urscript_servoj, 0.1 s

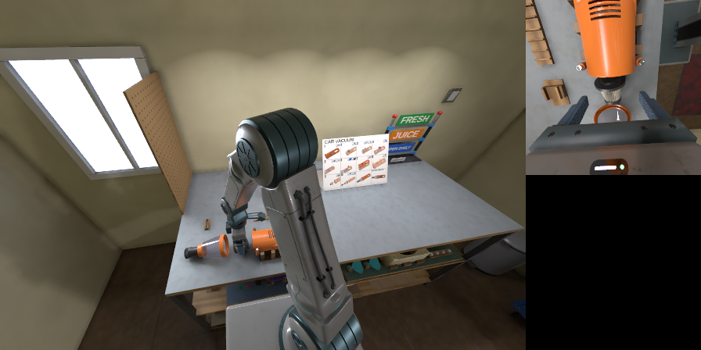R joints -26 23 0 131 -1 26 -62, 390 160 870, 0 -1 -100, -100 1 0, 93. Torso joints 507. Base. Head -10 40. Camera 7 136 1528, 75 -13 -64, -17 -99 0
servoj([-0.4521, 0.3991, 0.0041, 2.2943, -0.0196, 0.4536, -1.0844])
rq_move(39)
set_torso([0.507])
set_base([0.000, 0.000, 0.0000])
set_head([-0.1709, 0.7009])

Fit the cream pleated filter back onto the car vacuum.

servoj([-0.4490, 0.4370, 0.0024, 2.2877, -0.0196, 0.4231, -1.0801])
rq_move(64)
set_base([0.000, 0.000, -0.0002])
set_head([-0.1723, 0.7006])
